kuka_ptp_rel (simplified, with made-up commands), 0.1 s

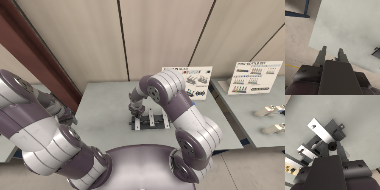R joints -34 19 32 98 1 32 -117, 363 16 124, -1 0 -100, 50 86 0, 28. L joints 43 15 11 118 0 35 -26, 297 414 189, -1 0 -100, 30 -96 0, 40. Torso joints 763. Base. Camera 17 -2 783, 63 -3 -78, -5 -100 0

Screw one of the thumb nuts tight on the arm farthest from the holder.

R: PTP_REL {A1 -0.02, A2 -0.04, A3 0.02, A4 0.06, A5 -0.08, A6 -0.11, A7 11.80}
R: GRIP(18.3)
